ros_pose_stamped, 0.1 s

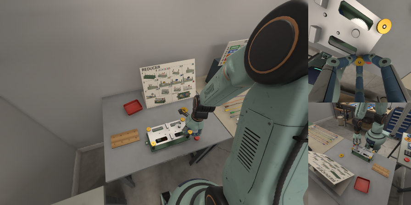R 327 -62 85, 0 0 -100, 14 -99 0, 19, tips 0 -17 147, 15 8 146, -16 9 146. Base. Camera 46 197 715, 64 -11 -76, -17 -99 0
pose: {position: {x: 0.3265, y: -0.0624, z: 0.0850}, orientation: {x: -0.998, y: -0.070, z: 0.002, w: 0.000}}
gripper: {position: 0.0189}
thumb: {thumb_x: 0.0000, thumb_y: -0.0174, thumb_z: 0.1466}
index: {index_x: 0.0150, index_y: 0.0085, index_z: 0.1461}
middle: {middle_x: -0.0156, middle_y: 0.0086, middle_z: 0.1464}
base: {forward: 0.0000, left: 0.0000, turn_left: 0.000}

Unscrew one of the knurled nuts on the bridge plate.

pose: {position: {x: 0.3254, y: -0.0633, z: 0.0860}, orientation: {x: -0.947, y: -0.322, z: 0.002, w: 0.000}}
gripper: {position: 0.0042}
thumb: {thumb_x: 0.0000, thumb_y: -0.0037, thumb_z: 0.1398}
index: {index_x: -0.0013, index_y: 0.0008, index_z: 0.1371}
middle: {middle_x: 0.0019, middle_y: -0.0009, middle_z: 0.1359}
base: {forward: -0.0002, left: 0.0000, turn_left: 0.000}
